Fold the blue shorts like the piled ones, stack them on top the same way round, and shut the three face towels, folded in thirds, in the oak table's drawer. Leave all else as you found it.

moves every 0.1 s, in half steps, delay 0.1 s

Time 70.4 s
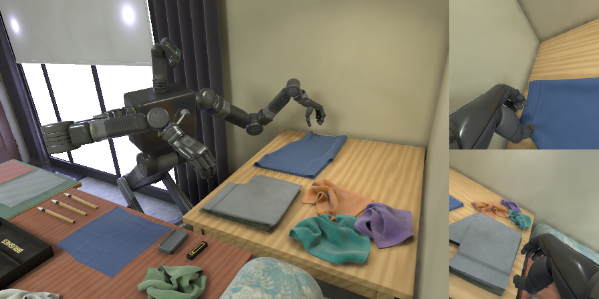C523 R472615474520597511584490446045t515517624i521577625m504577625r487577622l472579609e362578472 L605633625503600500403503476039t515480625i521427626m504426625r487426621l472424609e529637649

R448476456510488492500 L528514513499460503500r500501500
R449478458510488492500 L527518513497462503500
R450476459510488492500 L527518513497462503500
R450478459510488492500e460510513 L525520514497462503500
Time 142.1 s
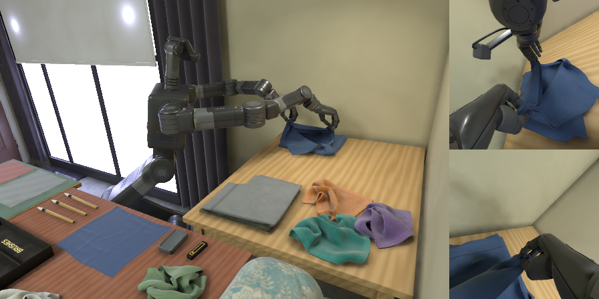C523 R614630602520598500598480501000t516554618i524562626m503556623r487554622l473555609e521592549 L571630629513599499401513505001t512456621i516440625m505439625r487444622l473443609e496595697

R470462450501512508500 L470464450501512502500
R466464445500512506500 L467466444501512502500
R464466441500514506500 L467468442501512502500
R464472441500514506500 L465474443501512504500
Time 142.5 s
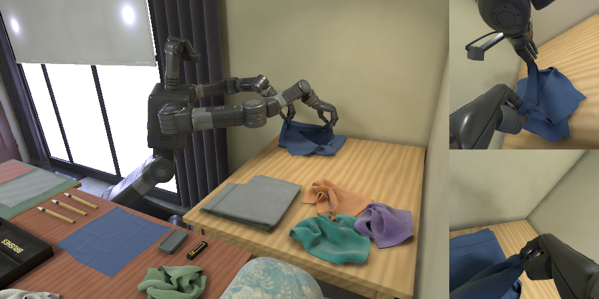C523 R608623591515599499599485493000t516554618i524562626m503556623r487554622l473555609e520587537 L565623618512599498402512514001t513456622i516440625m505440625r487444622l473443609e499592692

R468478446501514508500 L467480448501512504500e510484477
R472490455501512508500 L472492455500514504500e509488479
R478514466501510508500 L479518469500512506500
R486542480501508508500 L488544481501508508500
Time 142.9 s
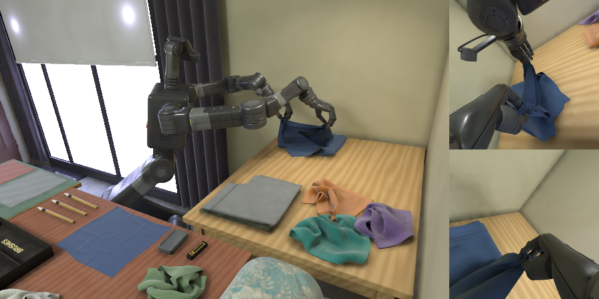C523 R603621582511599499598489485000t516554618i524562626m503556623r487554622l473555609e519586530 L560621609510599498403510522001t513456622i516440625m505440625r487444622l473443609e501589689

R500546500500500504500 L501548504501502508500
R513536523500492500500 L514536525501496504500
R523522547499486496500 L525522548501494504500
R528520560499486496500 L530520559501492504500
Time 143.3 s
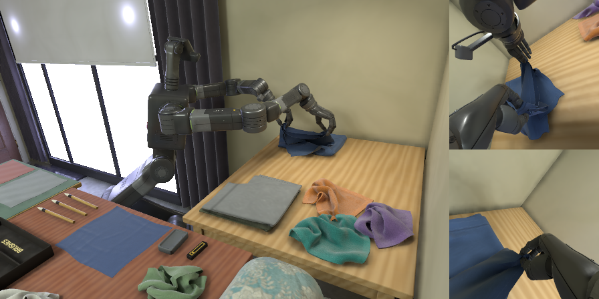C523 R605630585509600499599491488000t516554618i524562626m503556623r487554622l473555609e520590532 L562630612505600499403505522001t513456622i516440625m505440625r487444622l473443609e500594689

R530520561499486496500 L533522562500492504500
R530526555500486496500 L531526557
R524532546500488496500 L525534548501494502500
R522538539500492496500 L522538541501496502500
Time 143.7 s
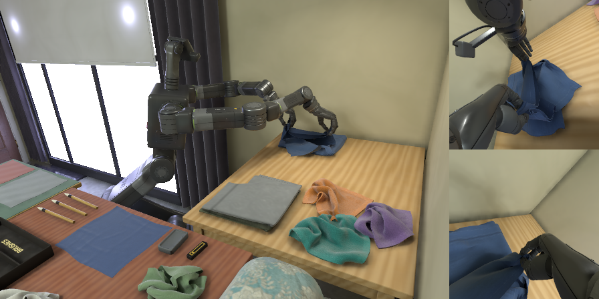C523 R611635596511599500599489497000t516554618i524562626m503556623r487554622l473555609e521593545 L568635623503600499402503518001t513456622i516440625m505440625r487444622l473443609e498597693

R518544534500492496500 L518544536501496504500e495516508
R516550530500492494500 L517548532501496504500
R511546524 L512546525501496504500
R507536517500496496500 L509536518
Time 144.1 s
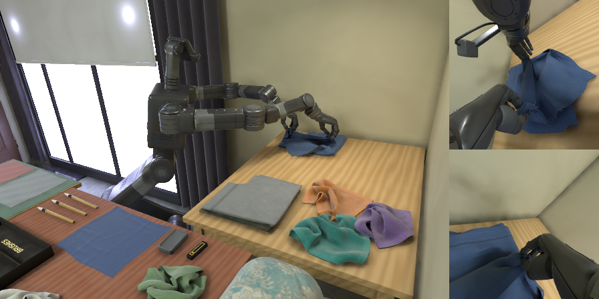C523 R615645602513599500599487502000t516554618i524562626m503556623r487554622l473555609e520598554 L572644629500600500401500515001t513456622i516440625m505440625r487444622l473443609e497600695

R503518507r500499500 L504520509
L500506504500498500500
hold
L497498499
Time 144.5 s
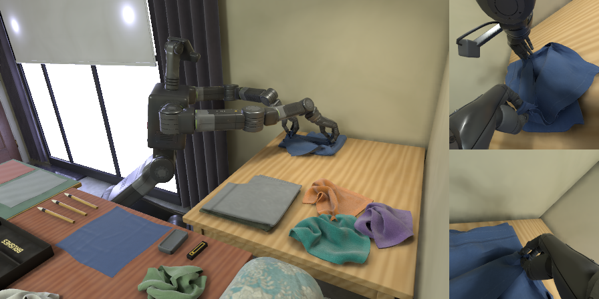C523 R616647603514599500599486503000t516554618i524562626m503556623r487553622l473555609e520599556 L572647631500600500401500515001t513456622i516440625m505440625r487444622l473443609e497602695

hold
R496488495 L496490495
R492474490501502502500 L493474492501502497500
R489454483501504502500 L487454484500502496500
R484438474501506502500 L482438475500502494500
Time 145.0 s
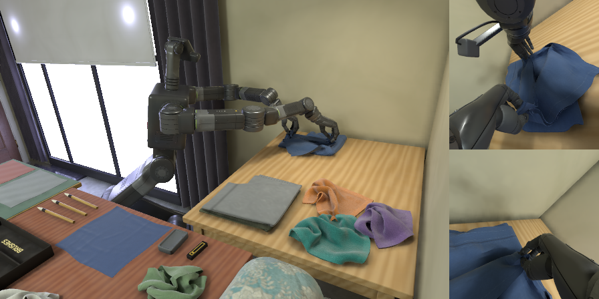C523 R615645603513599500599487502000t516554618i524562626m503556623r487553621l473555609e520597553 L572645630501600500401501515001t513456622i516440625m505440625r487444622l473443609e497600695

R481430467499506503500 L479434467500504494500
R477432462500508504500 L477436464500504494500e505470492
R476438460500508504500e501478459 L476442460500504494500e506470489
R474442456501510504500 L473444457498504494500e508472486
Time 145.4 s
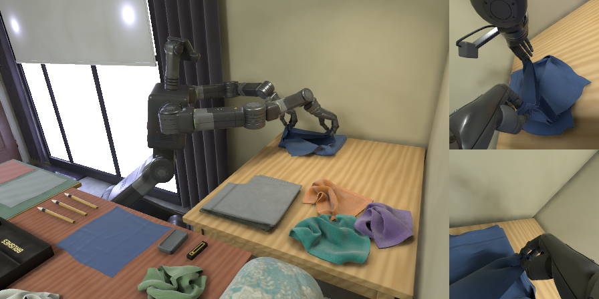C523 R612634598512599499599488498000t516554618i524562626m503556623r487553621l473555609e521592547 L569634625505600500402505517001t513456622i516440625m505440625r487444622l473443609e498597694

R470448451501512502500 L469450452499506496500
R468448446501512502500 L467448448499506498500
R463454444501514502500 L466454445499506498500
R462460440501514502500 L463462439499508498500
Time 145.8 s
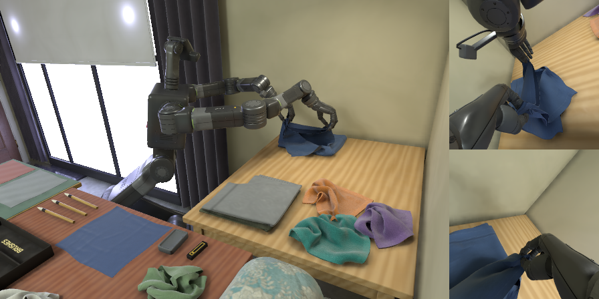C523 R607625589510599499599490490000t516554618i524562626m503556623r487553621l473555609e520588536 L564625616508600498402508520001t513456622i516440625m505440625r487444622l473443609e499591691

R461472438499514503500 L463474439499508498500
R463484437500512504500 L463488439500506500500
R462498440500512504500 L462500440500504500500
R461508438502512506500 L461510438499504498500e514498464
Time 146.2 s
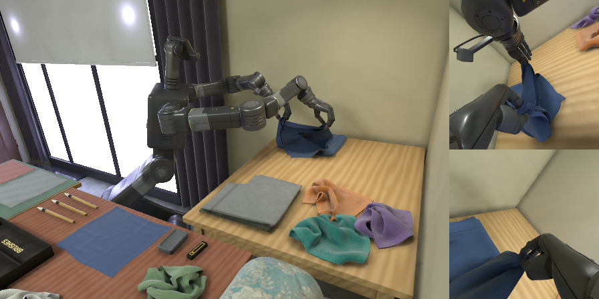C523 R599620576508600499598491481000t516554618i524562626m503556623r487553621l473555609e517586521 L556620603508600498404509525001t513456622i516440625m505440625r487444622l473443609e503589683

R465516443501510504500 L466516445499504498500
R470518451501508504500 L471518453499504498500
R479512469499506503500 L479514469
R489504487 L489506487499502498500
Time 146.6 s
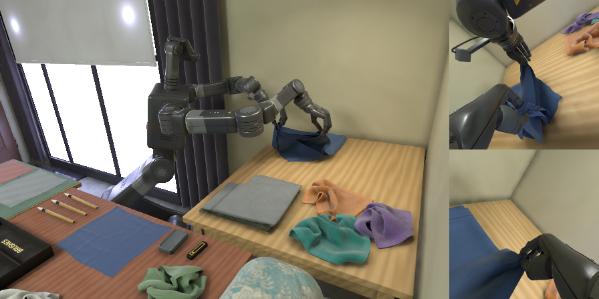C523 R594622566507600499597494475000t516554618i524562626m503556623r487553621l473555609e515588513 L551622593509600497404510527001t513456622i516440625m505440625r487444622l473443609e504589678

hold
R497498503
hold
hold
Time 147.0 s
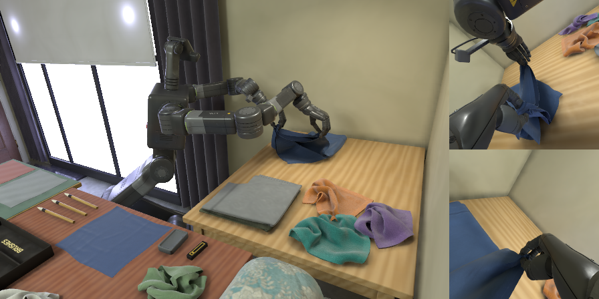C523 R592623565506600499596494474000t516554618i524562626m503556623r487553621l473555609e514588512 L550624592510599497405510528001t513456622i516440625m505440625r487444622l473443609e505590677

hold
hold
R505496513500498500500 L504498511501498502500
R512498525500494500500 L511498524
R520498540499492498500 L520500540501496504500
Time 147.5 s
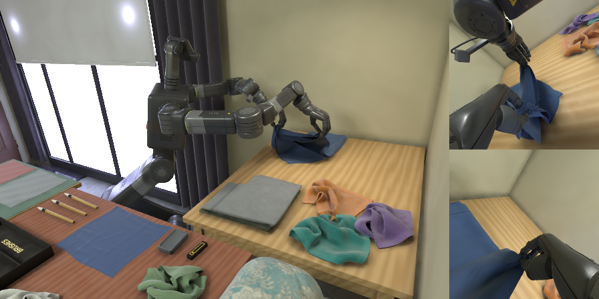C523 R594623566505600499597494475000t516554618i524562626m503556623r487553621l473555609e515588514 L551624593509600498404509528001t513456622i516440625m505440625r487444622l473443609e505590678

R525500548499490498500 L526502550501496504500
R527502554499488496500 L527502554501494504500
R529506553499488496500 L528504556500494504500
R528508551500488496500 L527508554500494504500
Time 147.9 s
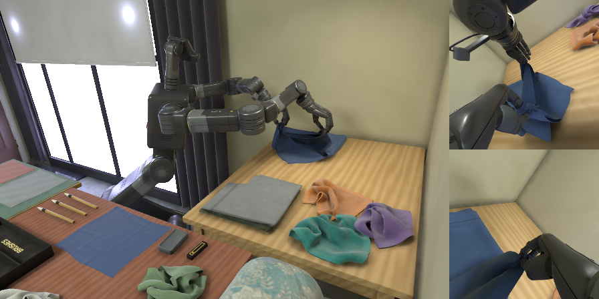C523 R599624576507600498598493482000t516554618i524562626m503556623r487553621l473555609e518588523 L556625603506600498403507525001t513456622i516440625m505440625r487444622l473443609e503591684

R528512549500490496500 L529512553501494502500
R526516550500490496500 L528516551501494502500e489504526
R526520550499490496500 L527520552501494502500
R525522548500488496500 L526522550501494504500
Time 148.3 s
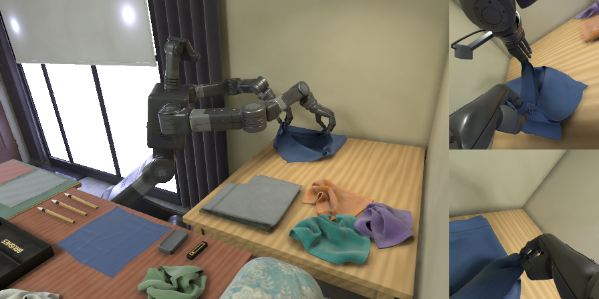C523 R605628586509600499599491489000t516554618i524562626m503556623r487553621l473555609e520590532 L562628613504600499402505521001t513456622i516440625m505440625r487444622l473443609e500592689

R524524546500490496500 L524524546501494504500
R522528541500492496500 L523528543501494502500
R522530539500492496500 L520532541501496502500
R521534537500492496500 L520536540501496502500
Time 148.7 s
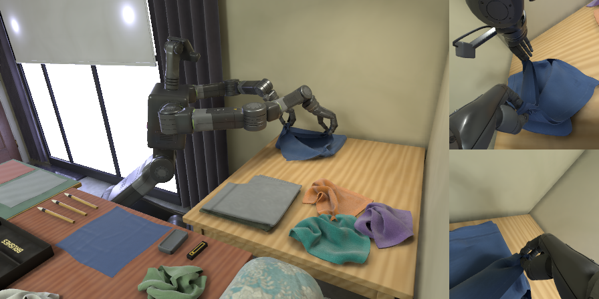C523 R610633593511599500599489495000t516554618i524562626m503556623r487553621l473555609e521592540 L566633620503600499402503518001t513456622i516440625m505440625r487444622l473443609e499594692

R518538536500492496500 L519538538
R518544534499494496500 L518542536501496502500
R516544530500494496500 L517546532501496504500
R512540525501494497500 L515542527
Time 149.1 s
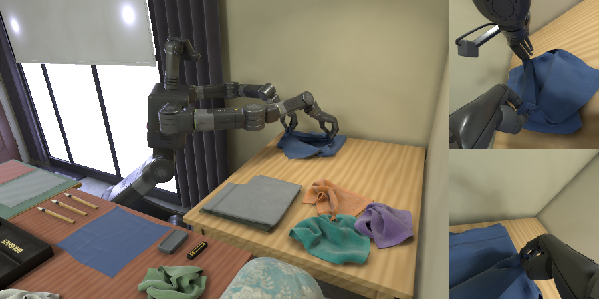C523 R614642601513599500599487500000t516554618i524562626m503556623r487553621l473555609e520596552 L571642628501600500401501515001t513456622i516440625m505440625r487444622l473443609e497600695

R509532518501494497500 L510532520
R504516509 L504518511
hold
R497498497
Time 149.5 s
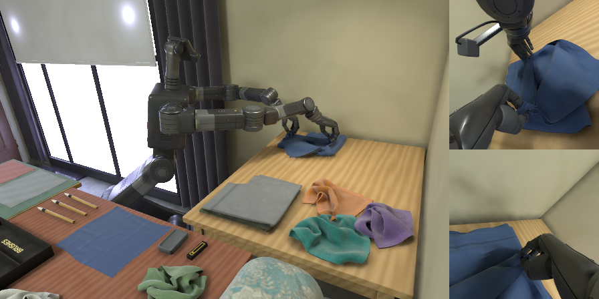C523 R616647604514599501599486503000t516554618i524562626m503556623r487553621l473555609e519599557 L573647631500600500401500515001t513456622i516440625m505440625r487444622l473443609e497602695

hold
hold
hold
R501498504499498498500 L500498506
R505498509500496496500 L502496510
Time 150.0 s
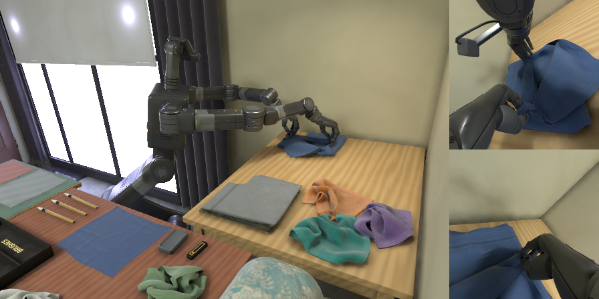C523 R616647604514599500599486503000t516554618i524562626m503556623r487553621l473555609e519599557 L573647631500600500401500515001t513456622i516440625m505440625r487444622l473443609e496602695

R507498512500496494500 L504496516
R506496510500496494500 L501498514
R502496506 L500498511
hold
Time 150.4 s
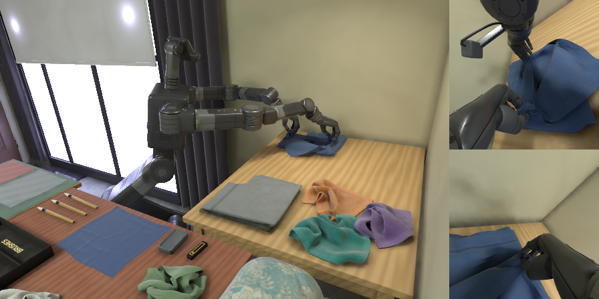C523 R618647606517599501598483505000t516554618i524561626m503556623r487553621l473555609e519599561 L574647633500600500401500515001t513456622i516440625m505439625r487444622l473443609e496602696

hold
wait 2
R499496498501498497500t504520487i496477490m501495497r500502500l499502500 L499498503501498502500t507471484i503520492m500510496r500499500l499499501e502492499
R502496499t501499499i497492496m501505500r500510501l498511501 L498498507501496502500t504492496i503508497m499499499r500491500l499490501
R503496501501496497500t499473505i497508499m501516501r500518501l498518501 L499496509500494500500t502518502i503490500m499489500r500482500l499486501
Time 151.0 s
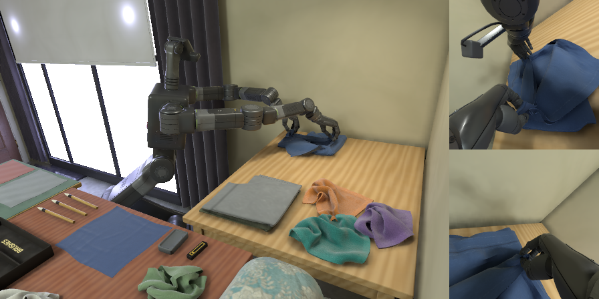C523 R618647607518598501598482506000t517554619i526561626m503556624r487554622l472557610e519599561 L574647634500600500401500514001t513456622i517440625m505439625r487443622l472442610e496601697

R503494501t498463506i497515500m500517502r500520500l501520499 L497494510500494500500t502527503i503483501m499486501r501486500l499484500
R501494502500498496500t499463504i497518500m500516501 L498494507500494500500t501529503i503481501m500486501r501489500l501490500
R499494503500498496500t499482501i498510500m500508501r500507499 L498494507500494500500t500516501i502490500m500493500r500494499l501492499
R499496503500496496500t500496500i499502500m500503500 L498496507502494499500t500504500i500498500
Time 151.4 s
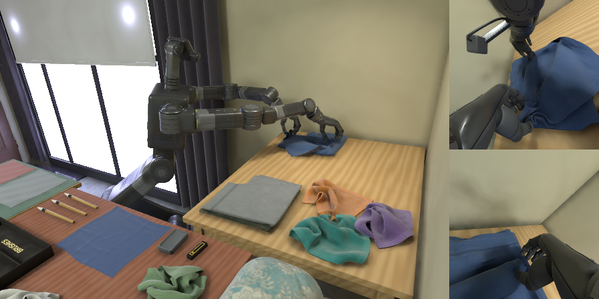C523 R620646607520598502598480508045t515517624i522577625m504576625r487575622l472578609e518599563 L574647636499600500401499511044t515483625i521423626m504424626r488425622l472424610e496601697

R501498502i500499500l500501500 L498496507502494499500r500498500
R501498504501498497500 L498496507500496500500
R500496504500498496500 L498496507500496500500i500501500
R500494500500498496500 L499496509500496500500
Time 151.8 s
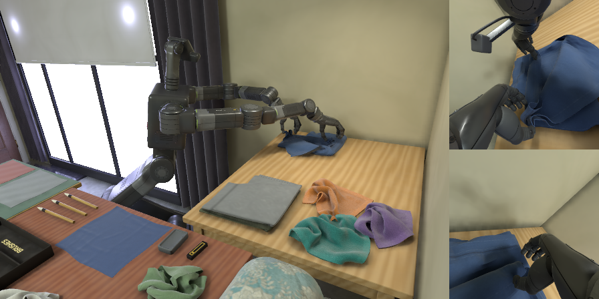C523 R621646608521598502597479509046t515516624i521577625m504577625r487577621l472579609e518599565 L574646637500600500400500507046t515484625i521423626m504423625r487422622l473421609e495601698

R498494501500496496500 L499496509500494500500
R499496503 L499496509499494498500
R499496503500498496500 L497494510499494498500
R500496504501498497500 L498494511500494500500
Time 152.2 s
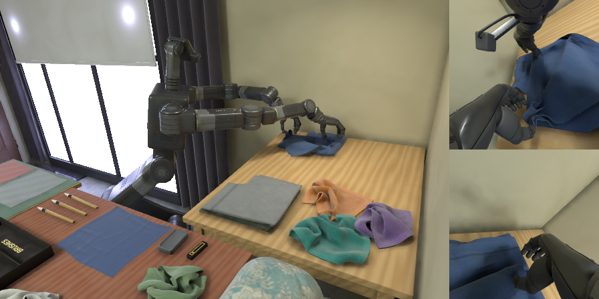C523 R622646609524597503596476511046t515516624i521577625m504577625r487577621l472579609e518600565 L574646638500600500400500504045t515483625i521423625m504423625r488422622l473421609e495601698

R497494503500498496500 L497494514500494500500
R493494505499498498500
hold
hold
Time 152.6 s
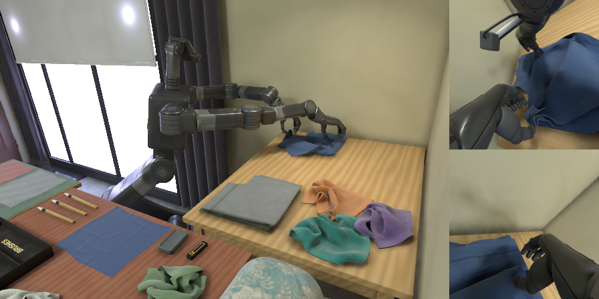C523 R623646609525597503596474512046t515516624i521577625m504577625r487577621l472579609e517600566 L574646639500600500400500501045t515483625i521423625m504423625r488422622l473421609e495601699

R492494501
hold
hold
hold
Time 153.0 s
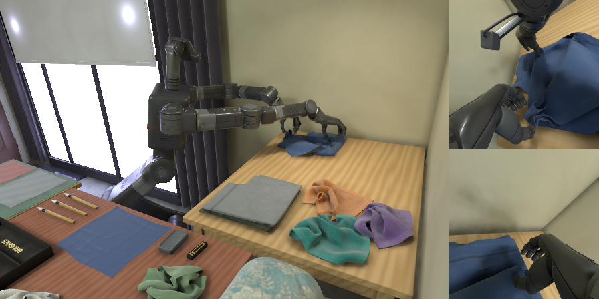C523 R623646609525597503596475512046t515516624i521577625m504577625r487577621l472579609e517599568 L574646639500600500400500501045t515483625i521423625m504423625r488422622l473421609e495601699

hold
R487478501 L497478508499500498500
R484458498 L498458507500502496500
R479442491501500502500 L498440507500504494500
R491502504500500500500t500501500r500499500l500498500 L495504504500500500500t500499500r500502500l500501500
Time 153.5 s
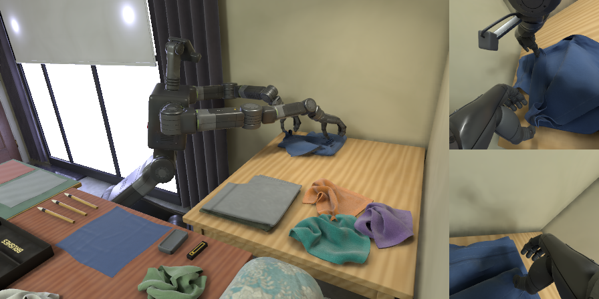C523 R622641609525597503596475512046t515516624i521577625m504577625r487577621l472579609e519597561 L574642639501600500400501502045t515483625i521423625m504423625r488422622l473421609e495599699

Rt500505500i500498500m500499500r500495500l500494500 Lt500495499i500503500m500501500
Rr500498500l500499500
Ri500497500m500499500r500502500l500502500 Lt500496500
Rm500499500 Lt500497500i500502500m500502500
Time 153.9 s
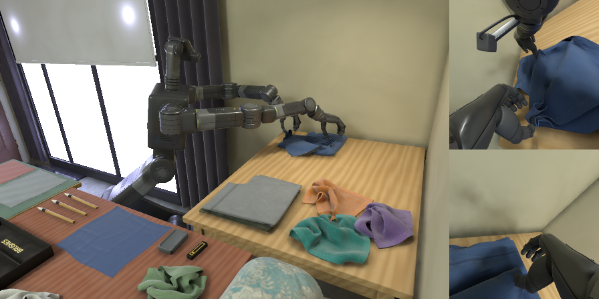C523 R622643609525597504596475512041t515520624i521576625m504576625r487574621l472575609e517598566 L574644639500600500400500502040t515480624i521425625m504424625r488424622l473422609e495600699

Rt500496500i500501500m500501500 Lt500503500i500499500m500501500
Ri500502500m500501500
Lt500503500
Rt500499500i500501500
